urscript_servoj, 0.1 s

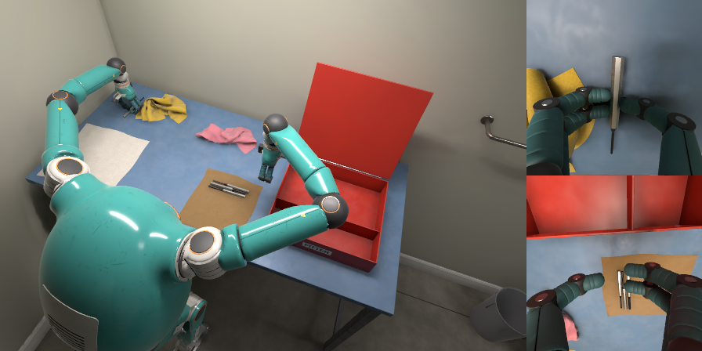R joints 113 77 -72 110 -75 94 52, 469 -223 148, 1 0 -100, -99 -12 -1, 23, tips 0 -20 130, 12 19 131, -12 19 131. L joints 90 75 -74 51 -81 81 91, 584 524 -1, 2 -1 -100, -8 100 -1, 8, tips 0 14 129, 12 -11 130, -12 -11 130. Torso joints 417. Base. Camera -192 -463 1053, 57 22 -79, 45 -89 7
servoj([1.9638, 1.3369, -1.2584, 1.9123, -1.3069, 1.6399, 0.9145]) # right
rq_move(209) # right
set_thumb([0.000, -0.020, 0.130]) # right
set_index([0.012, 0.019, 0.131]) # right
set_middle([-0.012, 0.019, 0.131]) # right
servoj([1.5675, 1.3056, -1.2892, 0.8966, -1.4122, 1.4117, 1.5941]) # left
rq_move(238) # left
set_thumb([0.000, 0.014, 0.129]) # left
set_index([0.012, -0.011, 0.130]) # left
set_middle([-0.012, -0.011, 0.130]) # left
set_torso([0.417])
set_base([0.000, 0.000, 0.0000])

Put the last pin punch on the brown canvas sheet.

rq_move(210) # right
set_thumb([0.000, -0.021, 0.130]) # right
set_middle([-0.012, 0.020, 0.131]) # right
servoj([1.5689, 1.3089, -1.2896, 0.9002, -1.4129, 1.4149, 1.5956]) # left
rq_move(255) # left
set_thumb([0.000, 0.010, 0.127]) # left
set_index([0.012, -0.009, 0.129]) # left
set_middle([-0.012, -0.008, 0.129]) # left
